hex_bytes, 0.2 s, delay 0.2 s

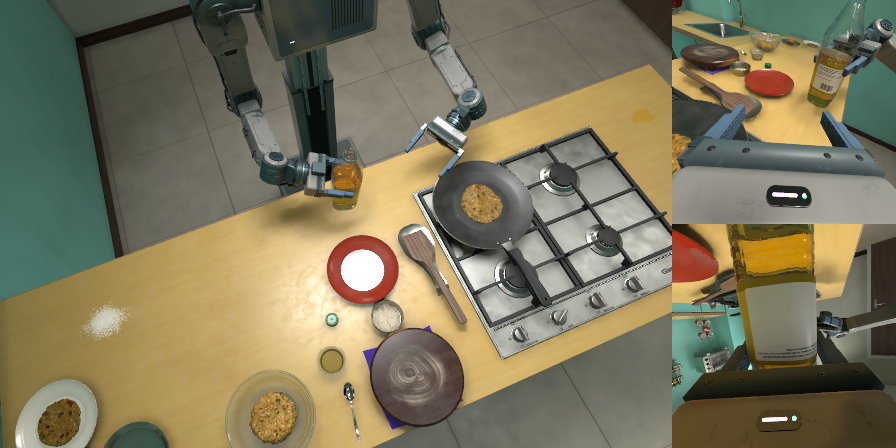R -2 1003 582, 95 30 -2, 3 -4 100, 81. L 216 1021 651, -65 30 -70, -75 -8 66, 110. Camera 1167, -4 91 41, 100 4 0

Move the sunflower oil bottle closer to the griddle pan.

7F985292B6767BD75159E80D8B38A56B58A08A2004
